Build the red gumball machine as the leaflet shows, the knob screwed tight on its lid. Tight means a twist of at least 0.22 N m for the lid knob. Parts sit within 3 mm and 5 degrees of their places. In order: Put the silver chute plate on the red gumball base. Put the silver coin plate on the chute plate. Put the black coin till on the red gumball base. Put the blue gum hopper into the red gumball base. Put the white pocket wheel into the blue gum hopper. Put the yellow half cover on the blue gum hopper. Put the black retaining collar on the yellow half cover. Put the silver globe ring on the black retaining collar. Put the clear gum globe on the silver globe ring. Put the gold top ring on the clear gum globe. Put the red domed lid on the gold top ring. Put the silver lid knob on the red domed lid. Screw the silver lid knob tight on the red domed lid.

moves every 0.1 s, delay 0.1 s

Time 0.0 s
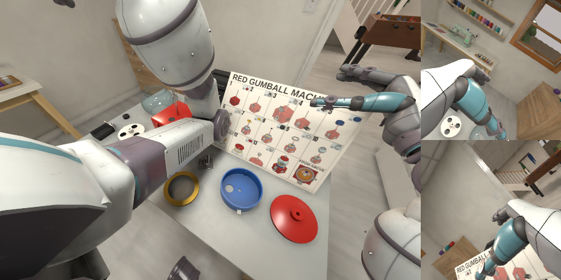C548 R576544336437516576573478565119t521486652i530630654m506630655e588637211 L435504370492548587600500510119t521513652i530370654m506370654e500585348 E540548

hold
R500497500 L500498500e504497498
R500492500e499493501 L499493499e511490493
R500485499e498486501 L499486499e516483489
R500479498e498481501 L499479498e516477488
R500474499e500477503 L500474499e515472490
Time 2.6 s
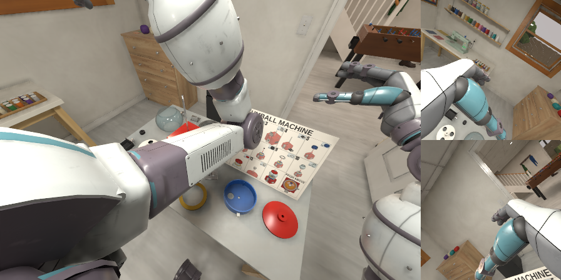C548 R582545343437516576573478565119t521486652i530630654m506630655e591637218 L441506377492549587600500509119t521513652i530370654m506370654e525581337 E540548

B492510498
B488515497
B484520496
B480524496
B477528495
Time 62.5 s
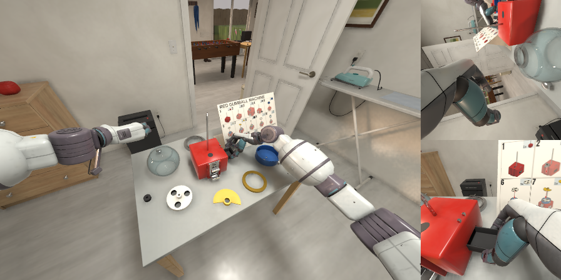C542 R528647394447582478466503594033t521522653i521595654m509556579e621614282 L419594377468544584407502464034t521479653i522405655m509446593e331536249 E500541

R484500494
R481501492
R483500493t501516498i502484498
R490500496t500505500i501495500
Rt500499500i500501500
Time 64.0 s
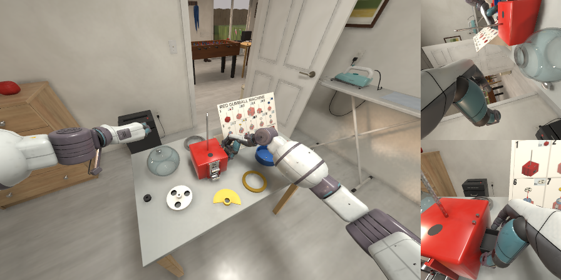C542 R520647391447582478466503594043t522514653i521602655m509555589e619615282 L419594377468544584407502464034t521479653i522405655m509446593e331536249 E500541

hold
hold
R501490501
R504481501
R512479501
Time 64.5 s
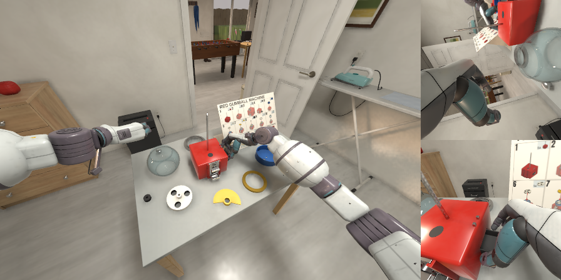C542 R521643391447582478466503594043t522515653i521601655m509554592e620614283 L419594377468544584407502464034t521479653i522405655m509446593e331536249 E500541

R520484499
R527491494
R531500489
R530508488
R524512491
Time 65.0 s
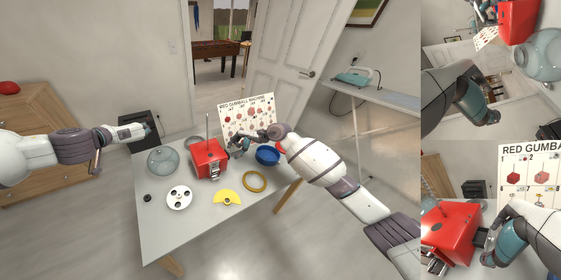C541 R535640387447582478466503594043t522515653i521601655m509554592e629611277 L419594377468544584407502464034t521479653i522405655m509446593e331536249 E500541

R510519495
R498521497e499504496
R488514495
R484504494
R482500493
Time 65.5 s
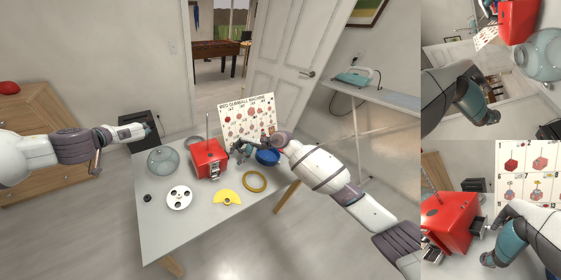C542 R533647384447582477466503594043t522515653i521601655m509554592e629613274 L419595377468544584407502464034t521479653i522405655m509446593e331536249 E500541

R484500493
R487500495
R491500497
R495500498
hold
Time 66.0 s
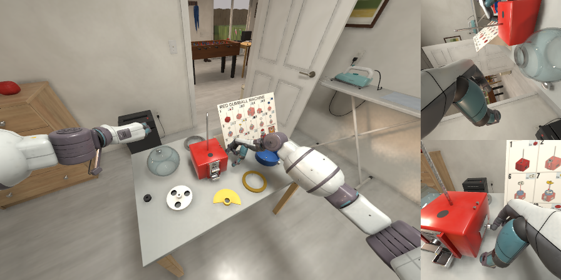C542 R528647382447582478466503594043t522515653i521601655m509554592e627615274 L419595377468544584407502464034t521479653i522405655m509446593e331536249 E500541

hold
R503492501
R507483503
R510478504
R510480504
